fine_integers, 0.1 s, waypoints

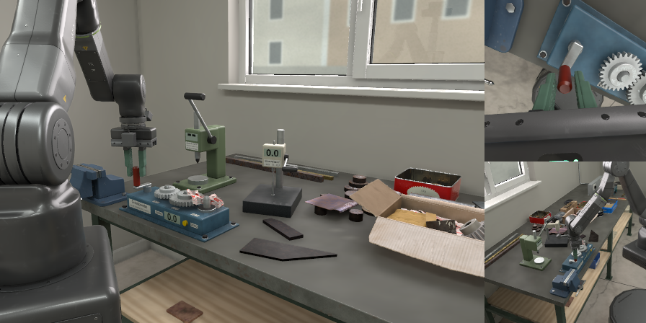R 269 435 114, 0 0 -100, 87 -49 0, 24. Camera 144 -600 384, 38 89 -23, 92 -39 0
26906,43530,11436,27035,15916,-20,2414

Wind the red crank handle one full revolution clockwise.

26885,43563,11418,27092,15953,41,2114
